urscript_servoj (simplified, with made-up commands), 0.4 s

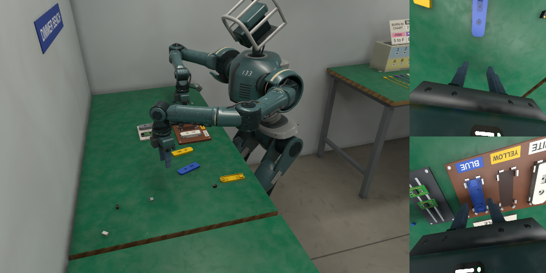R joints 101 65 -103 139 -90 85 -92, 304 -222 863, 1 0 -100, 25 97 0, 43. L joints 94 28 -92 69 -87 91 -140, 573 173 893, 0 0 -100, 1 100 0, 43. Torso joints 301. Base. Camera 906 1101 1560, -41 -76 -50, -87 49 -2
right: servoj([1.7648, 1.1354, -1.7997, 2.4267, -1.5711, 1.4752, -1.6031])
right: rq_move(155)
left: servoj([1.6365, 0.4821, -1.6022, 1.1967, -1.5153, 1.5903, -2.4365])
left: rq_move(155)
set_torso([0.301])
set_base([0.000, 0.000, 0.0000])

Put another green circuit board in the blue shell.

right: servoj([1.7859, 1.1366, -1.7767, 2.4264, -1.5312, 1.4987, -1.6065])
set_base([0.000, 0.000, -0.0001])
